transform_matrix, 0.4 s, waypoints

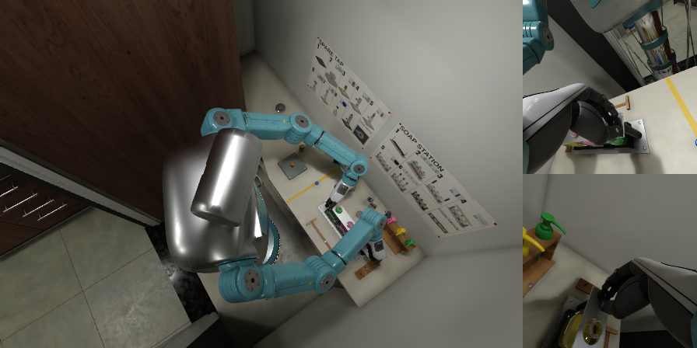R 540 -223 986, -1 0 -100, 17 -99 0, 15, tips 14 32 124, 24 64 126, 6 61 125. L 444 21 985, -1 0 -100, 65 76 0, 16, tips 15 -32 124, 24 -63 125, 6 -63 125. Base. Camera 102 -235 2169, 4 34 -94, 98 -18 -2
right matrix: 0.986 0.165 -0.005 0.540 0.165 -0.986 -0.002 -0.223 -0.006 0.001 -1.000 0.986; gripper: 0.015; thumb: 0.014 0.032 0.124; index: 0.024 0.064 0.126; middle: 0.006 0.061 0.125
left matrix: -0.757 0.654 -0.005 0.444 0.654 0.757 -0.002 0.021 0.003 -0.005 -1.000 0.985; gripper: 0.016; thumb: 0.015 -0.032 0.124; index: 0.024 -0.063 0.125; middle: 0.006 -0.063 0.125
base: 0.000 0.000 0.000

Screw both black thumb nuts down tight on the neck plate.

right matrix: 0.985 0.175 0.003 0.542 0.175 -0.985 0.002 -0.221 0.003 -0.001 -1.000 0.986; gripper: 0.001; thumb: 0.024 0.050 0.117; index: 0.021 0.050 0.121; middle: 0.006 0.052 0.121
left matrix: -0.754 0.657 -0.005 0.445 0.657 0.754 -0.001 0.021 0.003 -0.004 -1.000 0.986; gripper: 0.001; thumb: 0.013 -0.055 0.114; index: 0.022 -0.050 0.120; middle: 0.006 -0.052 0.120
